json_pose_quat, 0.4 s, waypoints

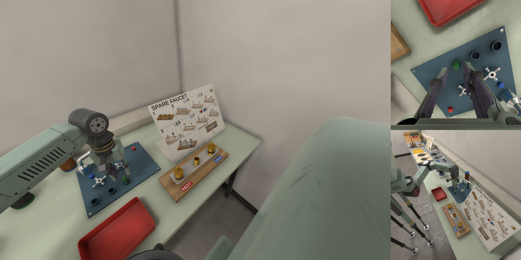R 638 -41 78, 1 0 -100, 41 91 0, 34. Base. Camera 219 -58 535, 57 -53 -63, -68 -74 0
{"arm": {"position": [0.638, -0.041, 0.078], "rotation": [0.003, 0.211, 0.977, 0.001], "gripper": 0.034}, "base": [0.000, 0.000, 0.000]}

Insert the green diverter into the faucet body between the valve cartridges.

{"arm": {"position": [0.637, -0.040, 0.049]}}
